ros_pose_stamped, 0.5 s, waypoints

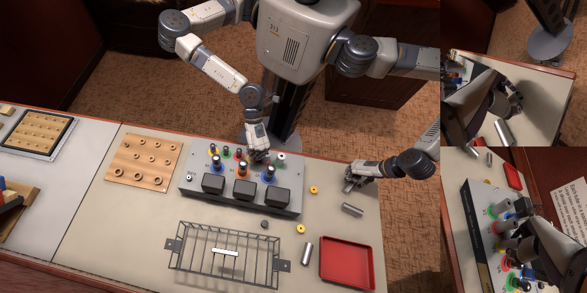R 442 143 103, 26 -8 -96, 33 94 1, 12, tips 15 28 124, 15 64 125, 7 45 63, -10 42 56, -22 41 51. L 238 471 11, 27 15 -95, 4 98 17, 21, tips 15 -21 124, 15 -72 125, 7 -43 74, -10 -40 66, -21 -39 60. Base. Camera 775 334 854, -32 -35 -88, -69 73 -4
right_pose: {position: {x: 0.4423, y: 0.1433, z: 0.1026}, orientation: {x: 0.167, y: 0.977, z: -0.019, w: 0.134}}
right_gripper: {position: 0.0118}
right_thumb: {thumb_x: 0.0146, thumb_y: 0.0278, thumb_z: 0.1240}
right_index: {index_x: 0.0151, index_y: 0.0645, index_z: 0.1248}
right_middle: {middle_x: 0.0067, middle_y: 0.0447, middle_z: 0.0627}
right_ring: {ring_x: -0.0097, ring_y: 0.0424, ring_z: 0.0561}
right_little: {little_x: -0.0219, little_y: 0.0414, little_z: 0.0507}
left_pose: {position: {x: 0.2384, y: 0.4711, z: 0.0107}, orientation: {x: 0.031, y: 0.987, z: 0.082, w: 0.133}}
left_gripper: {position: 0.0214}
left_thumb: {thumb_x: 0.0147, thumb_y: -0.0211, thumb_z: 0.1244}
left_index: {index_x: 0.0154, index_y: -0.0721, index_z: 0.1253}
left_middle: {middle_x: 0.0067, middle_y: -0.0430, middle_z: 0.0744}
left_ring: {ring_x: -0.0098, ring_y: -0.0401, ring_z: 0.0663}
left_little: {little_x: -0.0207, little_y: -0.0389, little_z: 0.0595}
base: {forward: 0.0000, left: 0.0000, turn_left: 0.000}

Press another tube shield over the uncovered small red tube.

right_pose: {position: {x: 0.4420, y: 0.1425, z: 0.0813}, orientation: {x: 0.168, y: 0.977, z: -0.021, w: 0.133}}
right_gripper: {position: 0.0000}
right_thumb: {thumb_x: 0.0162, thumb_y: 0.0390, thumb_z: 0.1209}
right_index: {index_x: 0.0171, index_y: 0.0542, index_z: 0.1220}
right_ring: {ring_x: -0.0098, ring_y: 0.0425, ring_z: 0.0560}
right_little: {little_x: -0.0212, little_y: 0.0406, little_z: 0.0512}
left_pose: {position: {x: 0.2389, y: 0.4721, z: 0.0102}, orientation: {x: 0.030, y: 0.987, z: 0.082, w: 0.132}}
left_gripper: {position: 0.0212}
left_thumb: {thumb_x: 0.0148, thumb_y: -0.0210, thumb_z: 0.1244}
left_index: {index_x: 0.0154, index_y: -0.0722, index_z: 0.1254}
left_middle: {middle_x: 0.0067, middle_y: -0.0431, middle_z: 0.0746}
left_ring: {ring_x: -0.0099, ring_y: -0.0409, ring_z: 0.0659}
left_little: {little_x: -0.0210, little_y: -0.0389, little_z: 0.0590}
base: {forward: 0.0000, left: -0.0001, turn_left: 0.000}
